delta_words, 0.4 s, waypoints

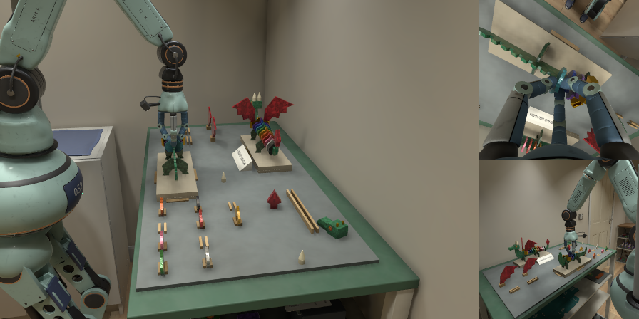R -195 394 1072, -3 100 -7, -19 6 98, 3, tips 0 -12 147, 7 5 145, -7 5 146. Base. Camera 514, 0 39 92, 100 -1 0

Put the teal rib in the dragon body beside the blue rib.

R down 1 open 13t500493500i507504501m493504500
